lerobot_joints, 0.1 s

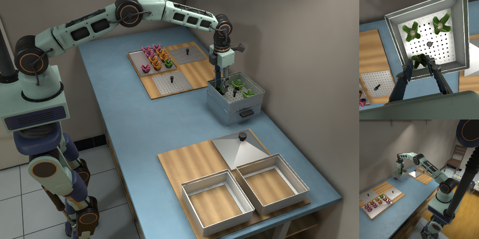R joints 4 66 -9 44 11 66 -18, 734 -81 974, 9 2 -100, 11 -99 -1, 41. Torso joints 446. Base. Camera 118 -1148 1822, 28 71 -65, 93 -37 0
{"j1.pos": 4.0, "j2.pos": 66.0, "j3.pos": -9.0, "j4.pos": 43.9, "j5.pos": 11.0, "j6.pos": 65.6, "j7.pos": -17.5, "grip.pos": 30, "t1.pos": 446.2, "forward.pos": 0.0, "left.pos": 0.0, "turn_left.pos": 0.0}

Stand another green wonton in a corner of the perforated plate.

{"j1.pos": 4.0, "j2.pos": 66.0, "j3.pos": -9.0, "j4.pos": 43.9, "j5.pos": 11.0, "j6.pos": 65.4, "j7.pos": -17.5, "grip.pos": 28, "t1.pos": 446.2, "forward.pos": -0.1, "left.pos": 0.1, "turn_left.pos": 0.0}
